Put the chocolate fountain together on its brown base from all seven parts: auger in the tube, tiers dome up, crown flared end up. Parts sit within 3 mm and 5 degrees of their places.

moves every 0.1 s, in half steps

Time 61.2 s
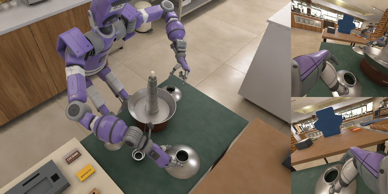C547 R528723366568567531541500409058t515495624i515593627m506543575r490540567e418694409 L541721491452569446425500567053t515500624i515407625m506456574r490460566e529667602

R537536518t500502500
R529530512500502500500t500508501i499500500m500500499r500500499
R519520507t500501500i500508498
R512512504t500499500i500505498
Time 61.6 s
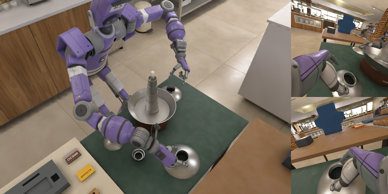C547 R534730369568567530541500409053t515501625i515594627m506543574r490540566e424697411 L541721491452569446425500567053t515500624i515407625m506456574r490460566e529667602

R506504502
Rt500498500i500501499m500500501
hold
R500500500i500504498
Rt500503500
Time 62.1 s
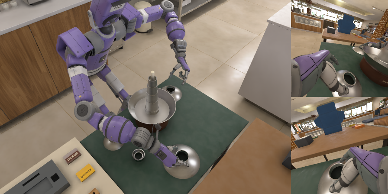C547 R535730370568567530541500409056t515497625i515593627m506543575r490540566e425697412 L541721491452569446425500567053t515500624i515407625m506456574r490460566e529667602

Rt500521501i500488501m500500498r500500498
Rt502538498i502469500m500500497r500500497
Rt500497499i500512497m500500501r500500501
Rt500496499i499516497m500500501
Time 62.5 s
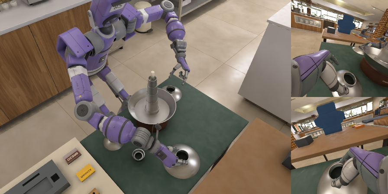C547 R535730370568567530541500409039t515509626i516583629m506543573r490540564e425697412 L541721491452569446425500567053t515500624i515407625m506456574r490460566e529667602

Rt500506499i499507499m500500499r500501500
Rt501518499i500489501m500500497r500500497
Rt501520498i501484500m500500497r500500497
Rt501517498i501486499m500500497r500500497
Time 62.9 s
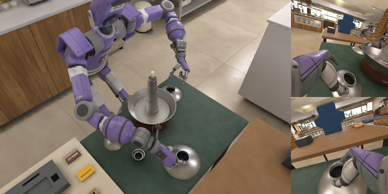C547 R535730370568567530541500409037t515513625i515585628m506543571r490540563e425697412 L541721491452569446425500567053t515500624i515407625m506456574r490460566e529667602

Rt501518497m500500497r500500497
Rm500500497
Rt501518497i501484498m500500497r500501497
R500496500i501482498m500500497
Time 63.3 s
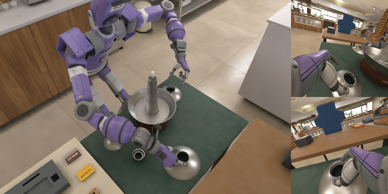C547 R535731370568567530541500409034t515516624i515587627m506544567r490541560e425697412 L541721491452569446425500567053t515500624i515407625m506456574r490460566e529667602

R500490500t501518497i501481498m500500497r500501497
R500476500
R500460500m500501498r500501498
R499438502
